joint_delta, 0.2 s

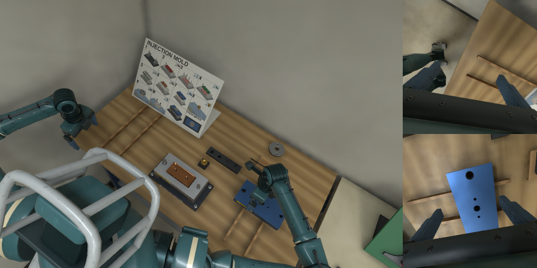R joints 112 89 -113 118 90 -89 -38, 348 -411 106, 0 1 -100, 92 -39 0, 110. L joints 94 64 -84 115 95 -98 -48, 406 280 164, 0 0 -100, 99 -16 0, 110. Torso joints 403. Base. Camera -19 -206 1042, 53 5 -85, 21 -97 7

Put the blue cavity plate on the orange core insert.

R490525507467488498444500 B500500500
